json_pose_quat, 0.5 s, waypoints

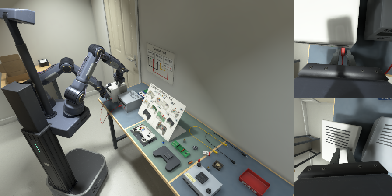R 539 -281 173, 21 33 -92, -32 -87 -38, 21. L 450 -215 46, 43 -12 -90, -58 -80 -17, 23. Base. Camera -744 -1025 980, 78 28 -56, 32 -95 -2
{"right": {"position": [0.539, -0.281, 0.173], "rotation": [0.185, -0.963, 0.182, -0.075], "gripper": 0.021}, "left": {"position": [0.450, -0.215, 0.046], "rotation": [0.016, -0.920, 0.319, -0.226], "gripper": 0.023}, "base": [0.000, 0.000, 0.000]}

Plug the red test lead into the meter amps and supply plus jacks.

{"right": {"position": [0.540, -0.282, 0.192], "rotation": [0.186, -0.963, 0.181, -0.075], "gripper": 0.023}, "left": {"position": [0.430, -0.204, 0.070]}}
